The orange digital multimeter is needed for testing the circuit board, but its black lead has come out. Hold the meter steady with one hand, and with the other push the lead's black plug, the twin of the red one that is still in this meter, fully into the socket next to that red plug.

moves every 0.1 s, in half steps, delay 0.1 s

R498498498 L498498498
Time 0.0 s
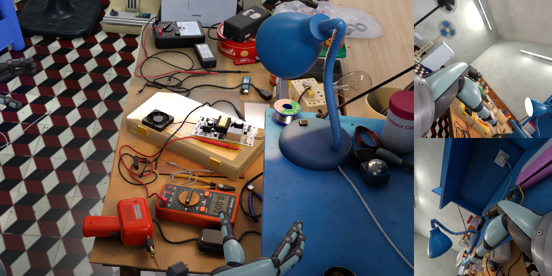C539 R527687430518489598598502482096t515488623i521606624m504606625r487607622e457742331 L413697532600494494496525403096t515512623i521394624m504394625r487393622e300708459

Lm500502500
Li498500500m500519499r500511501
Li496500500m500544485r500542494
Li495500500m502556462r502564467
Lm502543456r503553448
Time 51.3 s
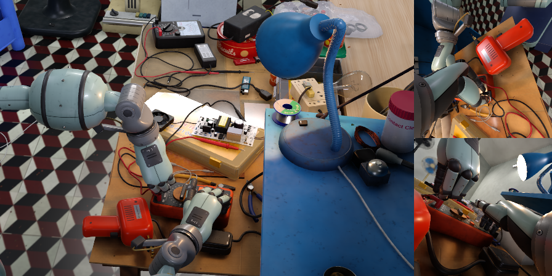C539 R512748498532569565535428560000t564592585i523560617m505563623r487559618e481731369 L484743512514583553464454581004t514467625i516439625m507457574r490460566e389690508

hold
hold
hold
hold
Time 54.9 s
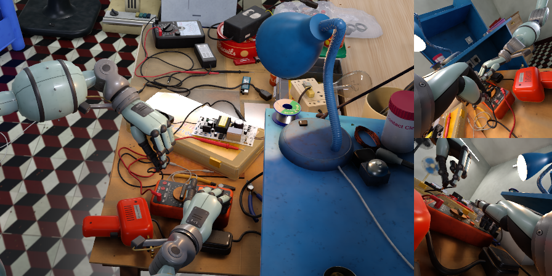C539 R512748498532569565535428560000t564592585i523560617m505563623r487559618e481731369 L486734515534589469430546555000t515462624i516443626m507456568r490459561e383700504

L497502505467484489500
L496504501465484489500
L497510497465486489500
Rm500497499r501498499 L495518489467486489500e518524480
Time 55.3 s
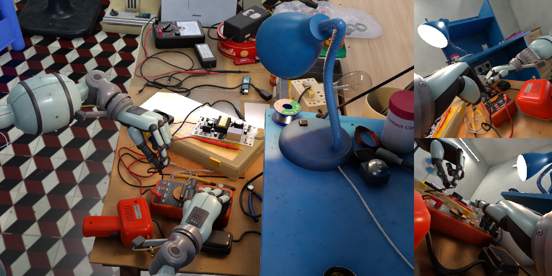C539 R512748498532569565535428560000t564592585i523560617m505563624r487558618e481731369 L486734515544576452429562534000t515462624i516443626m507456568r490459561e383706501

L494526483467484489500
L494526483469484491500
Rr500498499 L496522482474488492500
L497516486480490494500
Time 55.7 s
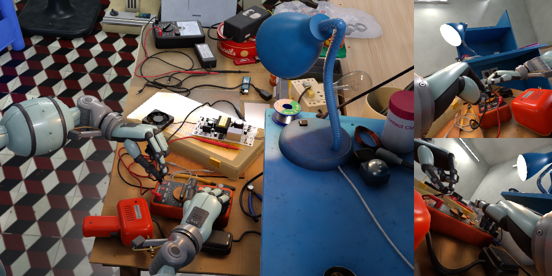C539 R512748498532569565535428560000t564592585i523560617m505563623r488558618e481731369 L486739512554561442431572512000t515462624i516443626m507456568r490459561e380714496

L497512488485494495500
L498506492491496498500t502495499
hold
hold
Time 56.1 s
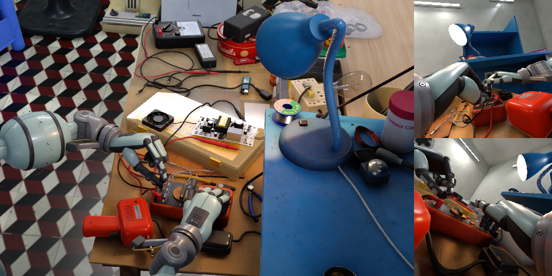C539 R512748499532569565535428560000t564592585i523560617m505563623r488558618e481731369 L486741511557555439433574504000t515462624i516443626m507456568r490459561e380716493

Rm500498500
Rt501499500
hold
L498496498
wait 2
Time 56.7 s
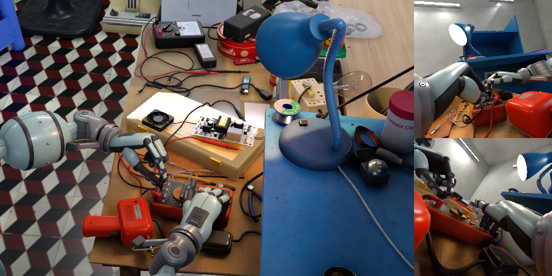C539 R512748498532569565535428560000t565591585i523560617m505563624r488558618e481731369 L486740511557556439432574504000t516462625i516443626m507456568r490459561e380716494

Rt499500500
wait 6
Rt500501500
Rm500497499
hold
hold
hold
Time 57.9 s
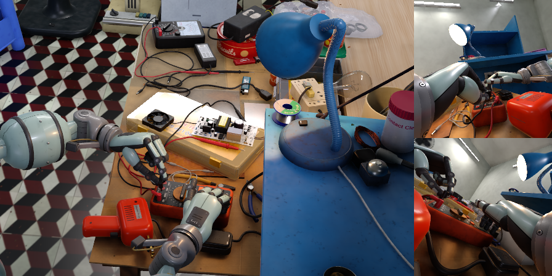C539 R512748499532569565535428560000t565591585i523560617m506563623r488558617e481731369 L486740511557556439432574504000t516462625i516443626m507456568r490459561e380716494

Rt501499500
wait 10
L499502496499500504500
L499504496498498511500
L500506498500498516500
L499508496500498518500
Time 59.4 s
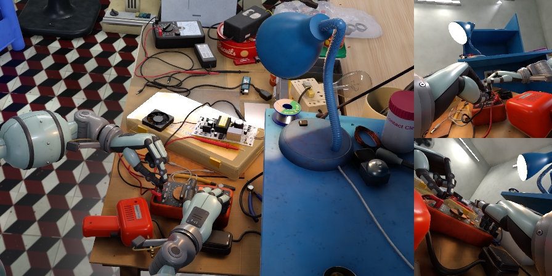C539 R512748498532569565535428560000t565591585i523560617m506563623r488558617e481731369 L486741511555558440429570503000t516462625i516443626m507456568r490459561e379716494

Rm500498500 L501510496499498515500
L499512496500500508500
L500508498t500495498i501506498
L500504498
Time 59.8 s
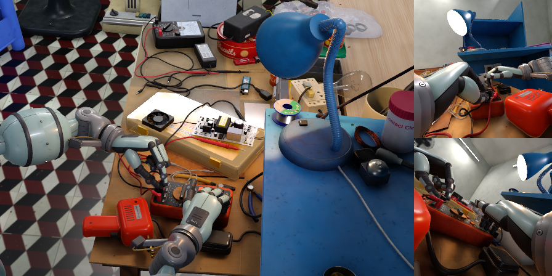C539 R512748498532569565535428560000t565591585i523560617m506563624r488558617e481731369 L486744510549563440423564503000t516462625i516443626m507456568r490459561e379715495

L500502498
hold
Rm500497499 L499502496
Rt499500500
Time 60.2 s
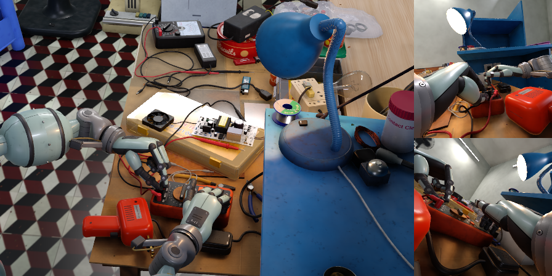C539 R512748498532569565535428560000t565591585i523560617m506563624r488558618e481731369 L487745511549563440423564503000t516461624i516443626m507456568r490459561e380715495

hold
Lt500494499i501508498r500500499
Li501509497m500500499
Lt500493498i501510497m500499498r500499498
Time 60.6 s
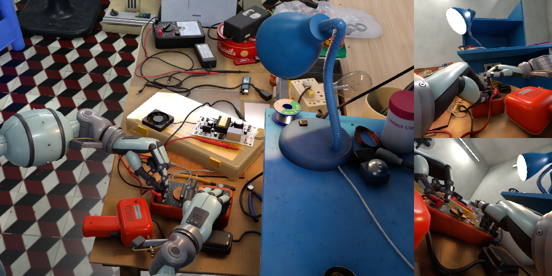C539 R512748498532569565535428560000t564591585i523560617m506563624r488558617e481731369 L487745510549563440423564503000t516460624i516443626m507456568r490459560e380715495

Lt500492497i501511496m500500497r500499498
Li502511496r500499497
Lm500500497
hold
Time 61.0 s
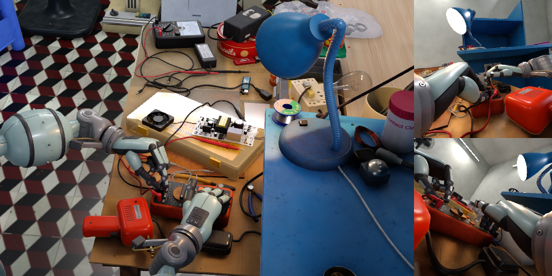C539 R512748498532569565535428560000t564591585i523560617m506563623r488558617e481731369 L487745510549563440423564503000t516460624i516443626m507456565r490457558e380715495

Rt501500500
hold
hold
hold
hold
hold
Lm500499499r499499499
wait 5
Lt500495498i501508497m500501501r500501501
Lt500504500i500499499m500502504r501502505
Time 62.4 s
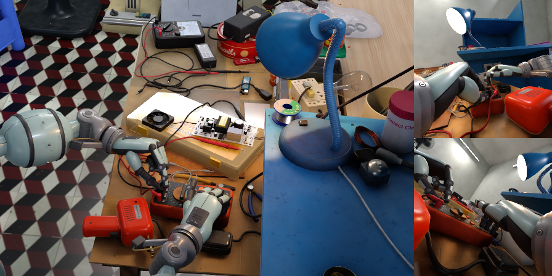C539 R512748498532569565535428560000t565591585i523560617m506563623r488558617e481731369 L487745510549563440423564503000t516460624i516443626m507455563r489456556e380715495

Lt499513501i499491500m499503508r501502507
L498498498t499515501i499489500m499501506r500500507
Lt499517501i499489500m500500504r500501505
Lt498517501i499495499m500500502r500501504
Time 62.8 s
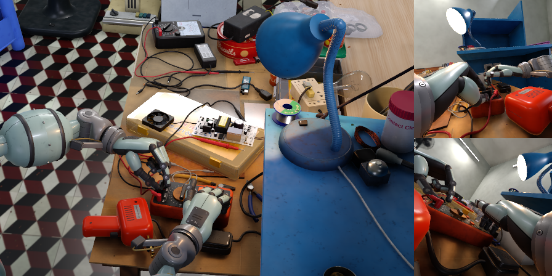C539 R512748498532569565535428560000t565591585i523560617m506563623r488558617e481731369 L487745510549563440423564503004t517465623i516434626m506457570r490458563e380715495

Lt497517502m500500502
Lt497517502m500500502
Rr500499500 Lt496517502m500500502
L495502497t495518502i500500501m500500502
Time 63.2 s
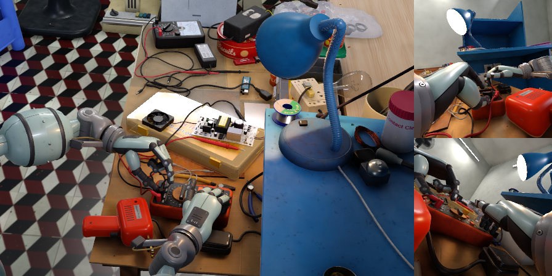C539 R512748498532569565535428560000t565591585i523560617m506563623r488558617e481731369 L487744510550562440423564503011t518470623i515431625m506457572r490459566e380715495

L495500497t495518502
L493500497t494518502m500499502
L492496500507498505500i500501500
L490488500514498507500t495516502
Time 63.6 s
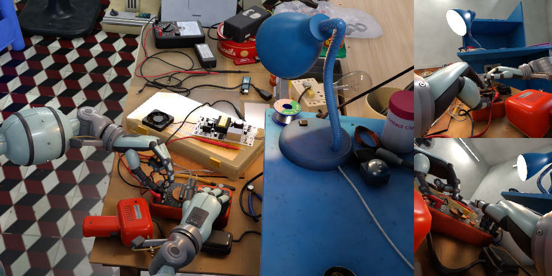C539 R512748498532569565535428560000t565591585i523560617m506563623r488558618e481731369 L487743510550563440423564503016t516475624i515431626m507457574r490459566e378714495

L487482499523498511500t495514501
L489480496528498516500e479470527
L490478492532498515500t501495500e482466529
L492486492532498515500t503488500e489468523
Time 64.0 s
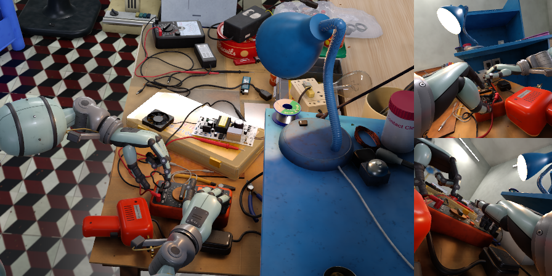C539 R512748499532569565535428560000t565591585i523560617m506563623r488558617e481731369 L485740511544576453418555512030t511489625i515431626m507456574r490459566e370709501

L493494489532498515500t503487500
L493496489532498515500t502492499
L493494487532498515500
L493496487533500517500
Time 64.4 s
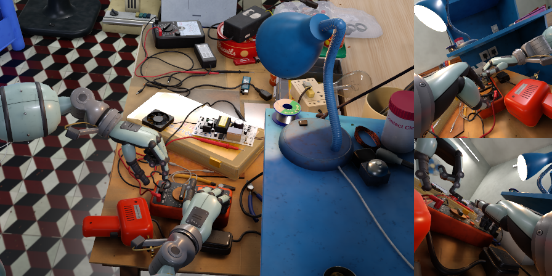C539 R512748499532569565535428560000t565591585i523560617m506563623r488558618e481731369 L483740509536589474412542523017t514476625i515431626m507456574r490459566e365703505

L495500489533500517500
L498504490532498515500
L500504492527498512500
L499504496521498510500
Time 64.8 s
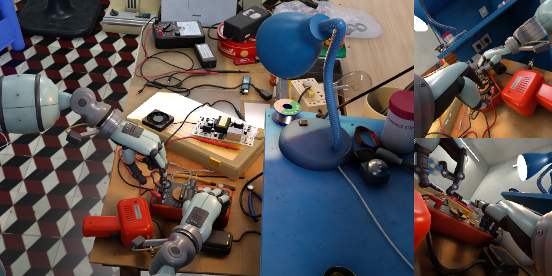C539 R512748499532569565535428560000t565591585i523560617m506563623r488558618e481731369 L482740508526596496408526530017t515475624i515431626m507456574r490459566e365697508

L500504498512500508500
hold
hold
hold
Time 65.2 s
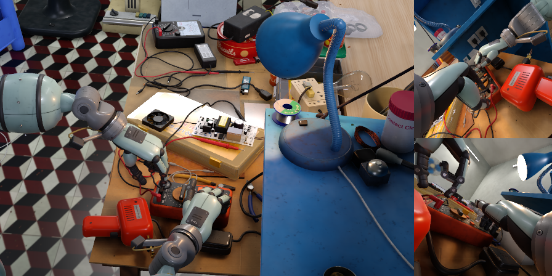C539 R512748499532569565535428560000t565591585i523560617m506563623r488558618e481731369 L482741508522597503407520531017t515475624i515431626m507456574r490459566e366696508

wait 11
Rt499500500 L495500495
L492504492
L494506493
L497508497
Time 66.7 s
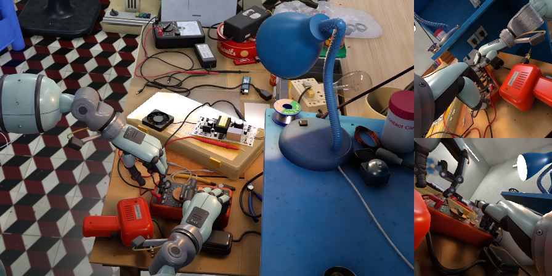C539 R512748498532569565535428560000t564591585i523560617m506563623r488558618e481731369 L481742508522597503407520531017t515475624i515431626m507456574r490459566e365697508

Rr500498499 L498508500
L496510501
L496514501
L496518499
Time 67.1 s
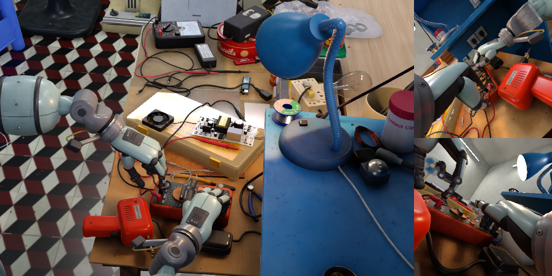C539 R512748498532569565535428560000t564591585i523560617m506563624r487558618e481731369 L481742508523597503407521532017t515475624i515430626m507456575r490459566e365697508

hold
Li500502499
L496516499i501503499
hold
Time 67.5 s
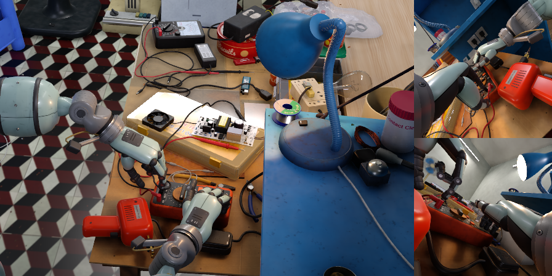C539 R512748498532569565535428560000t564591585i523560617m506563623r487558617e481731369 L481743508524597503408522531017t515475624i514429625m507456575r490459566e364698508

Li501504500
Rt501500500
Li501505500
hold
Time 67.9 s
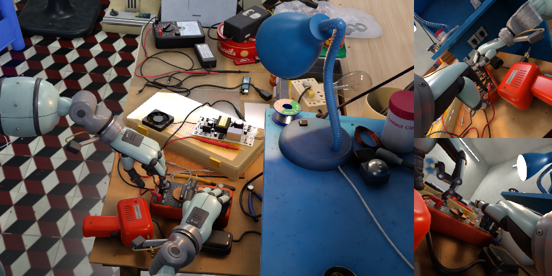C539 R512748498532569565535428560000t564591585i523560617m506563623r487558617e481731369 L481743508524597503408522531017t515475624i515429625m507456575r490459566e364698508

Li501505500
Li501506500
hold
hold
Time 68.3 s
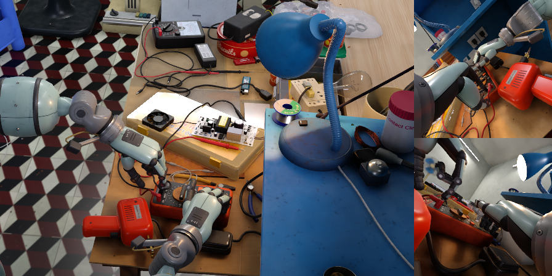C539 R512748498532569565535428560000t565591585i523560617m506563623r487558617e481731369 L481743508524597503408522531017t515475624i515430626m507456575r490459566e364698508

Rr500499500 Li501506499
hold
hold
hold
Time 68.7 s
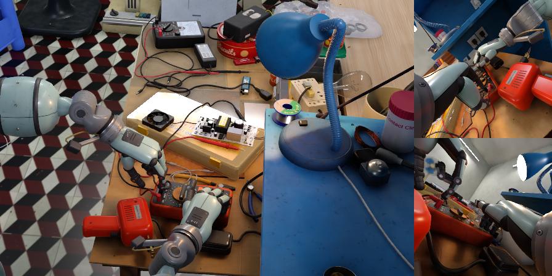C539 R512748498532569565535428560000t565591585i523560617m506563623r487558617e481731369 L481743508524597503408522531017t515475624i515431626m507456575r490459566e364698508

Li501506499
hold
hold
hold
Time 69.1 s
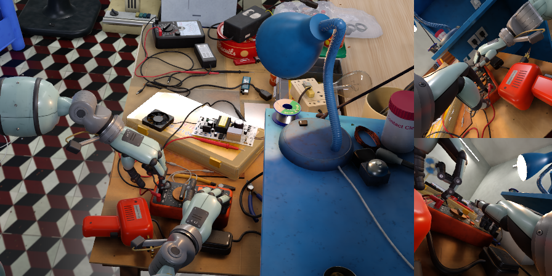C539 R512748498532569565535428560000t565591585i523560617m506563623r487558617e481731369 L481743508524597503408522531016t515475624i515431626m507456575r490459566e364698508

hold
hold
hold
hold
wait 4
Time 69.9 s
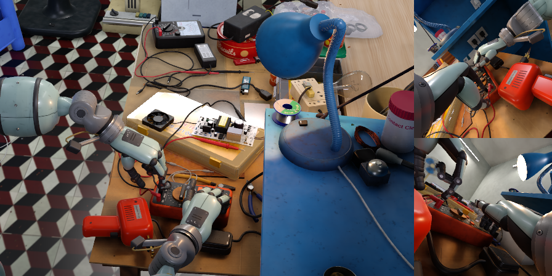C539 R512748498532569565535428560000t565591585i523560617m506563623r487558617e481731369 L481743508524597503408522531016t515475624i515431625m507456575r490459566e364698508

hold
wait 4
Li500506498
hold
hold
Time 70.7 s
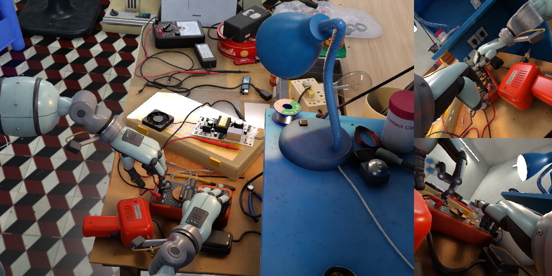C539 R512748498532569565535428560000t565591585i523560617m506563623r487558617e481731369 L481743508524597503408522531016t515475624i515432625m507456575r490459566e364698508

L494516499i501505499
Li501505500
hold
Li501504500
